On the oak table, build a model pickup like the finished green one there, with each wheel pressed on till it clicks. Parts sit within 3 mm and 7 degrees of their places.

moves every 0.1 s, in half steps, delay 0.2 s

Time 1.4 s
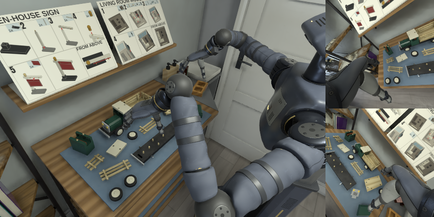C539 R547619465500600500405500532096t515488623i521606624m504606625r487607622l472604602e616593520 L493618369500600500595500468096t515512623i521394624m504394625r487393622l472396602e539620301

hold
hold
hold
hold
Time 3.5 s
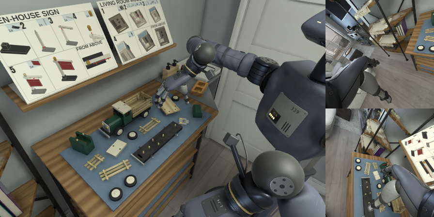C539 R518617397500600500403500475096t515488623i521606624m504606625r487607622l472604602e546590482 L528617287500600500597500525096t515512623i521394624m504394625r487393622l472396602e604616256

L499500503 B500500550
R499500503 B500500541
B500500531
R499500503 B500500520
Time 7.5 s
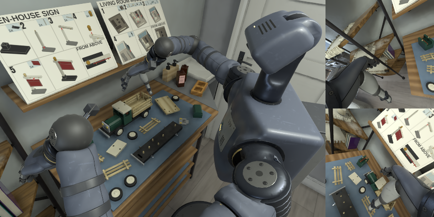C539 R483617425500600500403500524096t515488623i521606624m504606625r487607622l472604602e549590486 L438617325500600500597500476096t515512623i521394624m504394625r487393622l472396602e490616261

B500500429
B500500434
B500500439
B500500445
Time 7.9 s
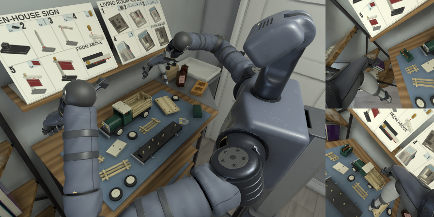C539 R505617450500600500412500548096t515488623i521606624m504606625r487607622l472604602e587590492 L436617364500600500588500452096t515512623i521394624m504394625r487393622l472396602e468616292

L501500497 B500500451
B500500459
B500500466
B500500474
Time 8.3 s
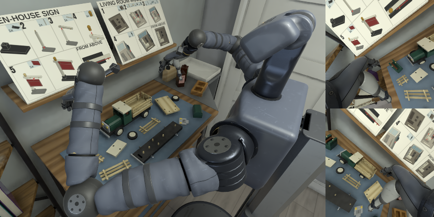C539 R520617461500600500420500560096t515488623i521606624m504606625r487607622l472604602e604590491 L439617386500600500580500440096t515512623i521394624m504394625r487393622l472396602e461616307

R496500498 L498500497 B500500482
B500500491
L498500497
hold
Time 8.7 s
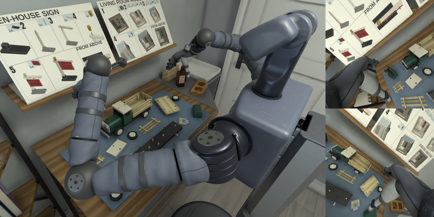C539 R529617466500600500425500567096t515488623i521606624m504606625r487607622l472604602e615590489 L443617398500600500575500434096t515512623i521394624m504394625r487393622l472396602e458616317

hold
hold
hold
hold
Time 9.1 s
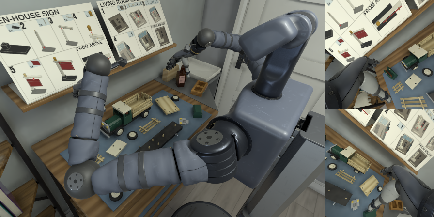C539 R529617466500600500426500567096t515488623i521606624m504606625r487607622l472604602e616590489 L442617398500600500574500433096t515512623i521394624m504394625r487393622l472396602e458616318

Ri501500500r500492501l500499501
Ri502500500m501500500r500462496l502480507
Rm502500500r502437471l505448499
Ri502500500m502500500r502445450l507437472
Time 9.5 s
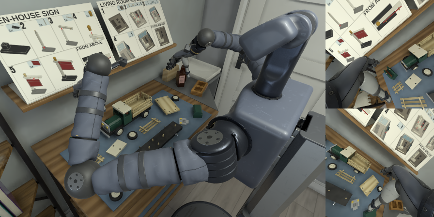C539 R529617466500600500426500567096t515488623i521606624m504606625r487605622l472604602e616590489 L442617398500600500574500433096t515512623i521394624m504394625r487393622l472396602e458616317

Rr502471450l505456452
Rr501494474l502485459
Rl500500480
Rr501500498
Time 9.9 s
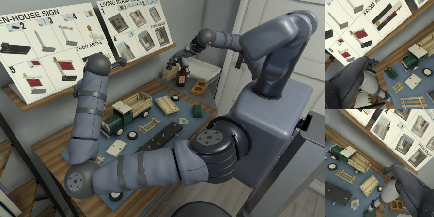C539 R529617466500600500426500567096t515488623i524605624m506606625r489540577l479539580e616590489 L442617398500600500574500433096t515512623i521394624m504394625r487393622l472396602e458616317

Rl501500498
Rr500500498 Li501500500r500508501l500501501
Rr500500498 Li502500500m501500500r500538496l502520507
Lm502500500r502563471l505552499
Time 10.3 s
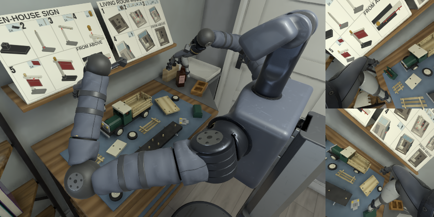C539 R529617466500600500426500567096t515488623i524605624m506606625r490540568l479539560e616590489 L442617398500600500574500433096t515512623i521394624m504394625r487393622l472396602e458616317

Li502500500r502555450l507563472
Lr502529450l505544452
Lr501507474l502515459
Lr501501494l500500480
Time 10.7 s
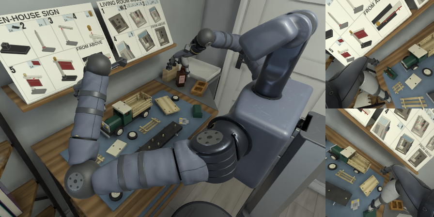C539 R529617466500600500426500567096t515488623i524605624m506606625r490540567l479539560e616590489 L442617398500600500574500433096t515512623i523395624m506394625r489458585l478456591e458616317

Lr501500498
R496504498500498500500t500508501i500489501m500492500 Lr500499496l501500498
R488510493500494500500t500512501i500486501m500488500
R477522486500490500500t500508501i500493500m500488500
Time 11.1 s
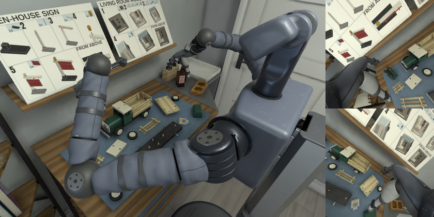C539 R529617466500600500426500567096t515488623i524605624m506606625r490540567l479539560e616590489 L442617398500600500574500433096t515512623i524395624m506394625r490460569l478461561e458616317

R463536479500484500500t500505500i500496500m500495500
R452548474500476500500t500502500i500499500r500500499
R445556471500472500500t500511501i500494501m500497500r500501498l500500499
R442560469500472500500t500503500i500499500m500498500r500500499l500501500
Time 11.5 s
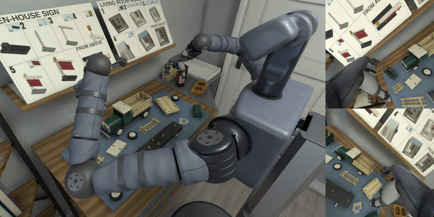C539 R523624463500600500419500559081t515498624i524594625m506594625r490540567l479539560e612593489 L443617398500600500574500433096t515512623i524395624m506394625r490460566l479461560e458616317

R442562469500472500500t500510501i500495500m500494500r500500499l500500499
R444562469499472503500t500497500i500502500m500499500r500500501l500500501
R446564468499472503500i500502500e461526492
R447564470501472502500t500495499e460528490
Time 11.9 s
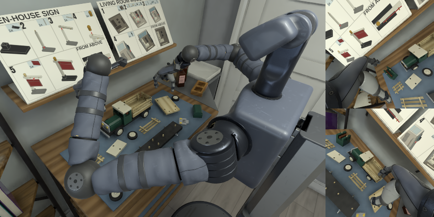C539 R511637456501600500409501540069t515506625i524589626m506590625r490540565l479539559e602600489 L442617398500600500574500433096t515512623i524395624m506394625r490460566l479461560e458616317

R445564471500472500500e459534488
R447566470500472500500e457536485
R448566472499472503500e461532484
R448568472499472503500
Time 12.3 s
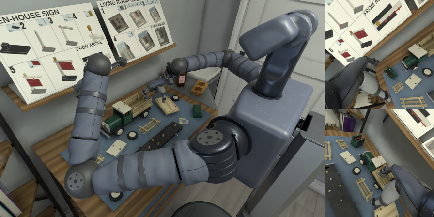C539 R499651449501600500402501520075t515502624i524592626m506591625r490540566l479539560e593606487 L442617398500600500574500433096t515512623i524395624m506394625r490460566l479461560e458616317

R449568473501472502500
R451568472500472500500
R451568472498472501500
R451570472498472501500
